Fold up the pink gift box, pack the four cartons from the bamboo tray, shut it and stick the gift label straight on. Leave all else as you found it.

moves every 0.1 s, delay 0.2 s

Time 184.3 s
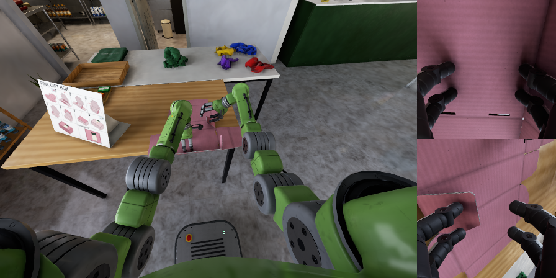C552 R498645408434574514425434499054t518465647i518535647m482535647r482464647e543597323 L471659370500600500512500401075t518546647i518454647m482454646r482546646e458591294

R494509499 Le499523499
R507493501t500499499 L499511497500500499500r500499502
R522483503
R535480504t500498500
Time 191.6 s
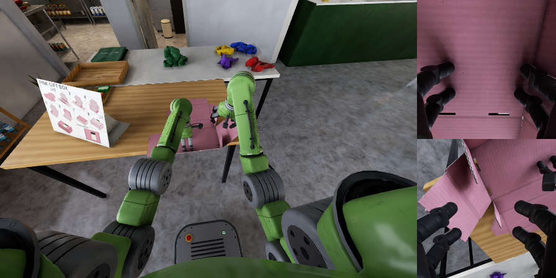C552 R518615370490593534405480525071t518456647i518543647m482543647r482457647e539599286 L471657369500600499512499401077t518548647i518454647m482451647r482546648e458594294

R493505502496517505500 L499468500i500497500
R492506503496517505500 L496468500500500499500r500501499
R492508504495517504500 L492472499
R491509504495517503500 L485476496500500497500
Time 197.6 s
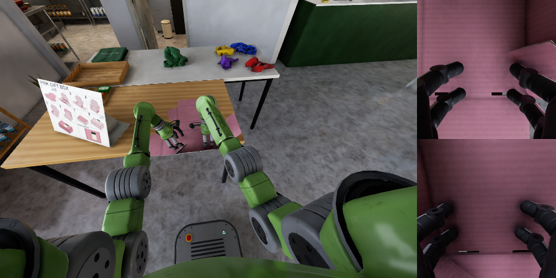C552 R499658376500600500486500599079t518454647i518548647m482545646r482454647e527596305 L457653371544589506511501401054t518535646i518465646m482465646r482535647e441596292

Ri500503501 L463491505509507502500
L475491505511511502500
L487492506511513502500
Ri500502501r500503502 L495493506510514501500
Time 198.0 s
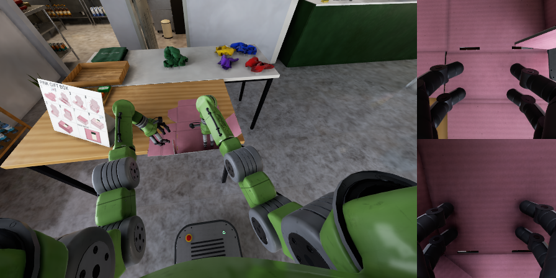C552 R499658376500600500486500599078t518454647i518548647m482546646r482453647e527596305 L439651375547588511508509401055t518536646i518465646m482465646r482535647e433594295

L498493506510514501500
L498493506511514501500
Ri500501501r500503501 L498494506511514501500
L498494506510514501500
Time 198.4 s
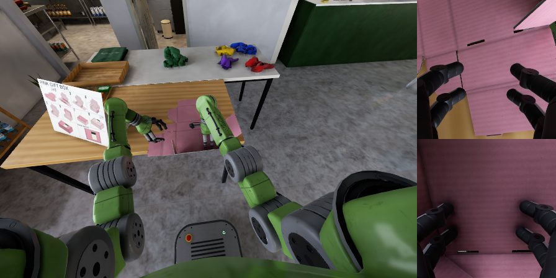C552 R499658376500600500486500599078t518454647i518548647m482546646r482453647e527596305 L435647378548586516488524404055t518536646i518465646m482465646r482535647e430594296

L497493506510514501500
L497493506511514501500
Ri500500501 L497494506511513502500
L498494507511513502500
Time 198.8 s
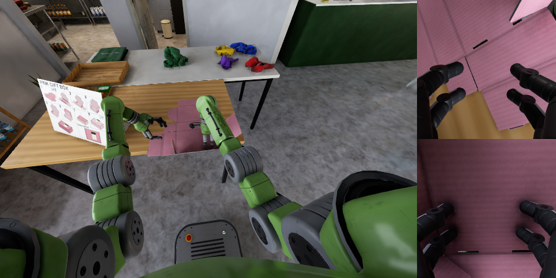C552 R499658376500600500486500599078t518454647i518548647m482546646r482453646e527596305 L434644380551584519468539414055t518536646i518465646m482465646r482535647e429595297

Rr500504502 L498494508511513502500
Ri500499501 L498495508511513502500
L499496509512512502500
L499496511513512503500
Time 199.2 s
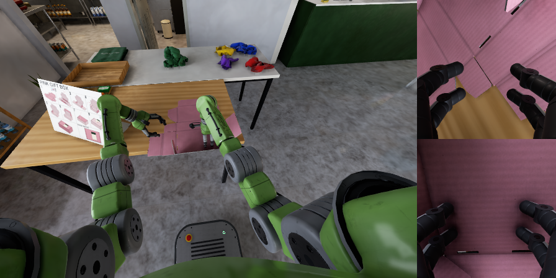C552 R499658376500600501486499599078t518454647i518547647m482546646r482453646e527596305 L432641383553582522451551429055t518536646i518465646m482465646r482535647e427595298

L499497512513511503500
Ri500499500r500505502 L499497512513511503500
Ri500498500 L499498513514510504500
L499499513514510504500
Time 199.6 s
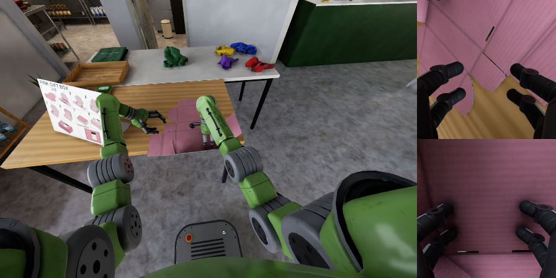C552 R499658376500600500486500599078t518454647i518547647m482546646r482453646e527596305 L432639388555579527438560450055t518536646i518465646m482465646r482535647e426597300

L499499513514510504500
L499498513514509504500
Ri500497501m500500501 L499499513514509504500
Rr500506502 L500499511511507503500
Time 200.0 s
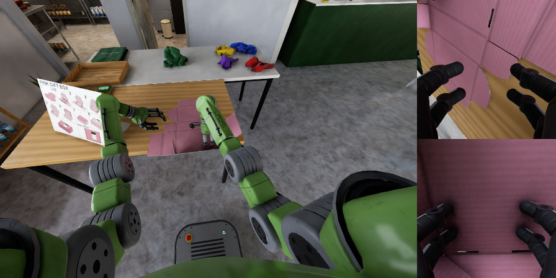C552 R499658376501600500487500599078t518454647i518547646m482546646r482453646e527596305 L431638393556575535428565474055t518536646i518465646m482465646r482535647e425599301

L500499506506504501500
hold
Ri500496501
hold
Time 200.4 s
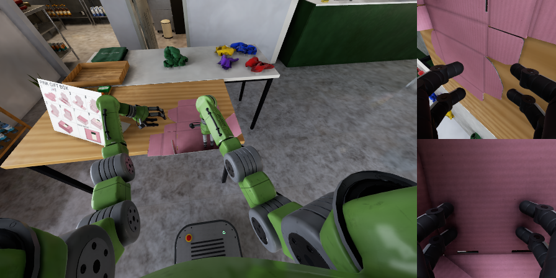C552 R499658376501600500487500599078t518454647i518547646m482546647r482453647e527596305 L431638398557572541424565492055t518536646i518465646m482465646r482535647e425600302

hold
Rr500507501
Ri500495501 L501501500
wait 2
L501501501
Rr500508502
R502514496500500501500i500494501
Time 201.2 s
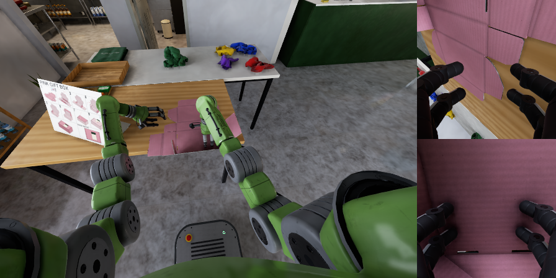C552 R499658376501600501487499599078t518454647i518547647m482546647r482453646e527596304 L431638397557572541424565492055t518536646i518465646m482465646r482535647e425600301

R502511496504500501500 L501504501
R502507495508500502500 L501509502
R502506495511500503500i500495500 L501513503
R501506495513500503500 L502515503
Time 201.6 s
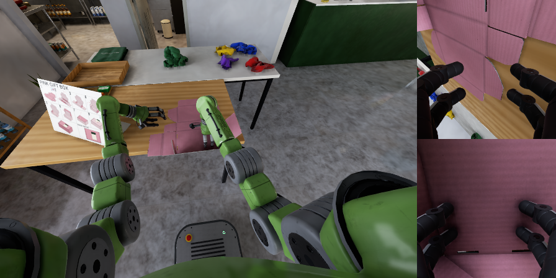C552 R500658376500600503487497599076t518454647i518546647m482546647r482453646e528597303 L431639398557572541424565492055t518536646i518465646m482465646r482535647e425601301

R501507496513500502500i500498500 L503518504
R501508497511500502500i500499500 L505521505
R501508498508499502500i500500499 L509516505
R501509499506499502500i500501499 L514509504
